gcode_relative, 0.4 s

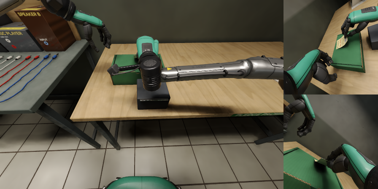R 643 0 137, 76 3 -65, 65 3 76, 0, tips 15 40 124, 25 49 125, 6 52 124, -10 43 56, -22 41 51. L 674 175 153, 6 -8 -100, -60 79 -10, 35, tips 15 -18 124, 21 -70 125, 4 -67 126, -13 -67 122, -28 -64 109. Base. Head 0 30. Camera 235 0 336, 65 0 -76, 0 -100 0

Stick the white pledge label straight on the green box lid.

T1 G91 G1 X-3.1 Y-0.9 Z-6.0
T2 G91 G1 X1.3 Y-1.2 Z0.1 A0.4 B0.2 C-0.4 S15.1
T2 M100 (thumb) 0.0 -4.9 -0.7
T2 M100 (index) 0.0 5.9 -0.8
T2 M100 (middle) 0.0 4.7 -0.8
T2 M100 (ring) 0.0 2.2 0.1
T2 M100 (little) -0.1 2.3 0.0
